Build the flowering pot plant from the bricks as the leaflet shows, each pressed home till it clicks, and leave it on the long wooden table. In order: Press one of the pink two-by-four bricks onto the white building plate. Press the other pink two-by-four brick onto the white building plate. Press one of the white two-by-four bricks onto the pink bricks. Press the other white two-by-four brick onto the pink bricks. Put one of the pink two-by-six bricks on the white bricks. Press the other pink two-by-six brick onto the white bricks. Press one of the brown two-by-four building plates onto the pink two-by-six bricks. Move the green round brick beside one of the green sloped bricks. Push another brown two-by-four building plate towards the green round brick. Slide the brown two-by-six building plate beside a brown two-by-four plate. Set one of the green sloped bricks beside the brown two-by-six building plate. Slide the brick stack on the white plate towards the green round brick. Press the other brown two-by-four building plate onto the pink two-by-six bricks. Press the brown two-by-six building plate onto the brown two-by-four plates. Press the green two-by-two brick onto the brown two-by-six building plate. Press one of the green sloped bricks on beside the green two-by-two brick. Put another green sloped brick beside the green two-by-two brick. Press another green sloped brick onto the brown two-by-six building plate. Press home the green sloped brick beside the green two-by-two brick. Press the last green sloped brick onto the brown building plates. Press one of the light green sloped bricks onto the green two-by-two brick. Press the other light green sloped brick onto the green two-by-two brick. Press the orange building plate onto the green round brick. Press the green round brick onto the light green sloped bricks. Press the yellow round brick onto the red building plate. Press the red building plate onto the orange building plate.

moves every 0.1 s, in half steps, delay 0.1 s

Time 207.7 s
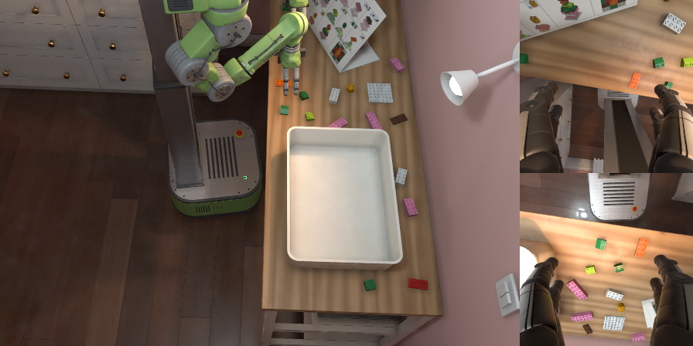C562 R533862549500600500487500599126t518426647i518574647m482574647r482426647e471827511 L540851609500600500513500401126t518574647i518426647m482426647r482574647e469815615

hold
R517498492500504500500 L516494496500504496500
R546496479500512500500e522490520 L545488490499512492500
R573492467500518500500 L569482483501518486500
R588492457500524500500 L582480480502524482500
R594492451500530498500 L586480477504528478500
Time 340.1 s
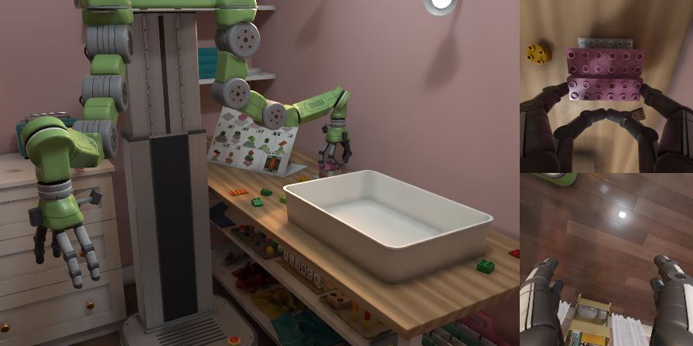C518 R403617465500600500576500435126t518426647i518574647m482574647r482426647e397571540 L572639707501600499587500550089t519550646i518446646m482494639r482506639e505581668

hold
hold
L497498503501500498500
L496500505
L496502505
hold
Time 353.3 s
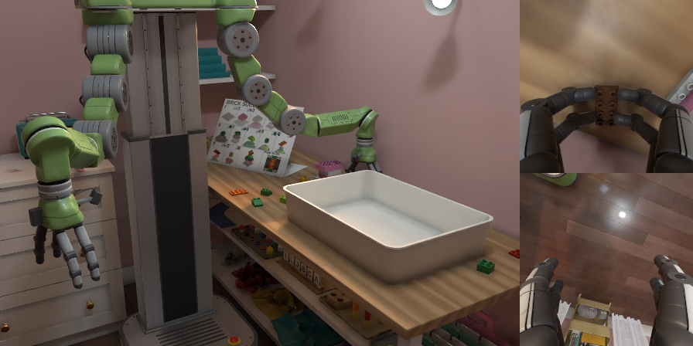C518 R403617465500600500576500435126t518426647i518574647m482574647r482426647e397571540 L595653694500600500419500559025t518521631i518479631m482479631r482518630e522586668

L499474502
L497470501
L499470502
L499480502
hold
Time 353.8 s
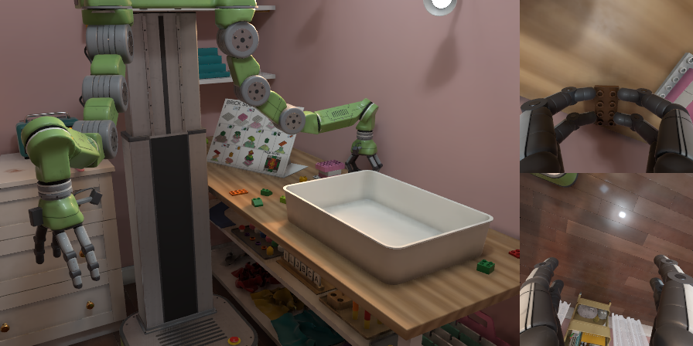C518 R403617465500600500576500435126t518426647i518574647m482574647r482426647e397571540 L595647694501600500419500559025t518521631i518479631m482479631r482518630e522585668

L498498499
L498500499
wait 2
L489474499500484500500
L478450499500466500500
L467444505500450500500
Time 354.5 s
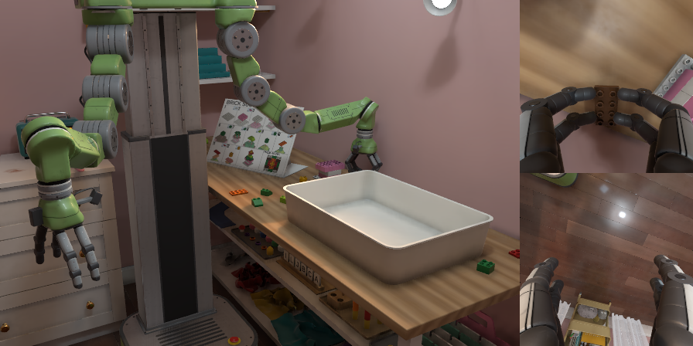C518 R403617465500600500576500435126t518426647i518574647m482574647r482426647e397571540 L594645694500600500417500555025t518521631i518479631m482479631r482518630e521585668

L459450512499440502500
L458460529499434502500
L459472547499434502500
L459480556497434501500
L462486559500434500500
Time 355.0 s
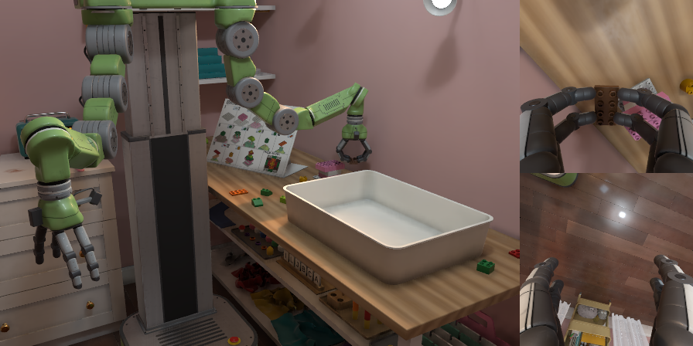C518 R402617465500600500576500435126t518426647i518574647m482574647r482426647e397571540 L584633700500600500400500505025t518521631i518479631m482479631r482518630e515586669

L462492559499438502500
L463496558499446502500
L468510545500460500500
L479522532502476501500
L488516517502490501500
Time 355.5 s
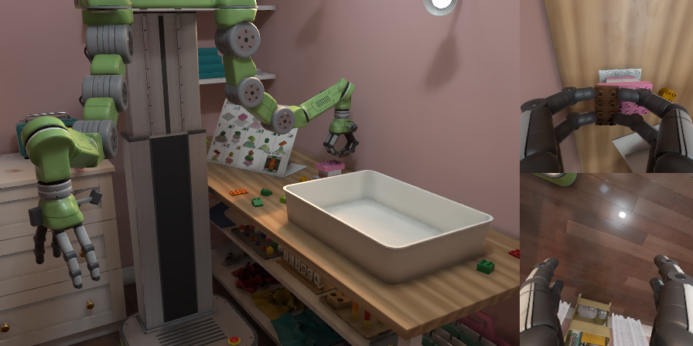C518 R402617465500600500576500435126t518426647i518574647m482574647r482426647e397571540 L575632714500600499411500454025t518521631i518479631m482479631r482518630e512587674

hold
L499500502
hold
hold
L499506502
